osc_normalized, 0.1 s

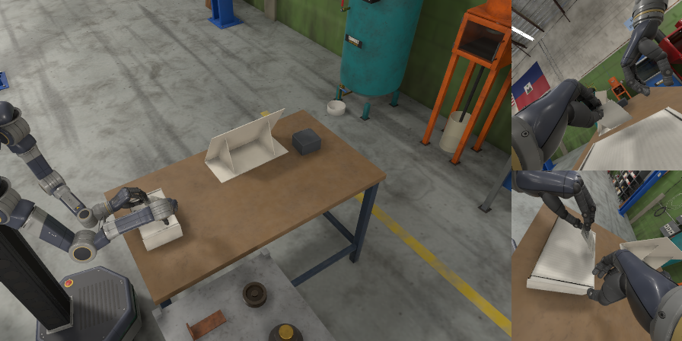R 566 -170 952, 1 7 -100, 15 99 7, 30, tips 15 25 125, 21 69 126, 4 70 126, -12 70 122, -27 72 109. L 496 -50 975, 85 14 -50, -50 -8 -86, 0, tips 15 -41 124, 21 -52 125, 4 -53 125, -12 -49 121, -28 -49 110. Base. Camera 616 -1258 2186, 22 68 -69, 94 -34 -4

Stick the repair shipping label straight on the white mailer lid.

[0.000, 0.011, -0.002, 0.000, 0.000, 0.000, 0.38, 0.000, 0.000, 0.000, 0.000, 0.000, 0.000, 0.000, 0.000, 0.000, 0.000, 0.000, 0.000, 0.000, 0.000, 0.000, -0.004, 0.002, -0.034, 0.000, 0.000, 0.000, 1.00, 0.000, 0.000, 0.000, 0.000, 0.000, 0.000, 0.000, 0.000, 0.000, 0.000, 0.000, 0.000, 0.000, 0.000, 0.000, 0.000, 0.000, 0.000]
